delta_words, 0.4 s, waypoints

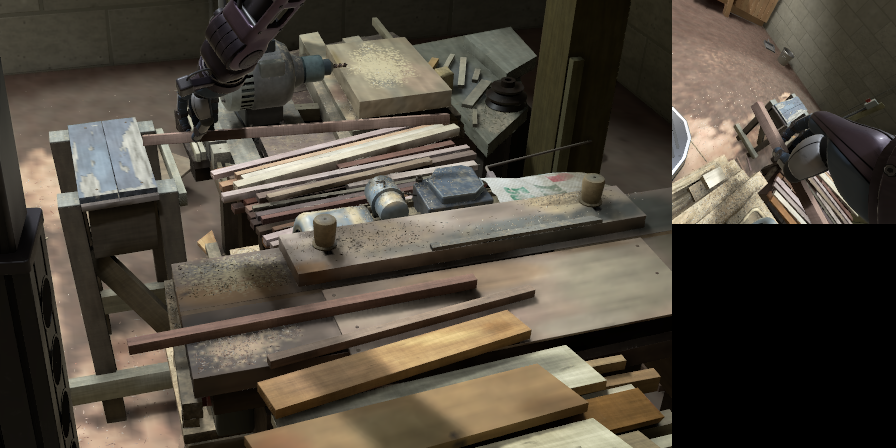R -179 651 1255, 3 100 1, -60 1 80, 3, tips 20 42 97, 21 62 105, 2 53 108, -10 48 104, -24 62 92. Camera 1506, 1 53 85, 100 -2 0

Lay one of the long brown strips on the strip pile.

R right 19 down 6 away 150 cw 6 tipleft 1 close 3t498527476i498479494m501489496r501489495l500500500
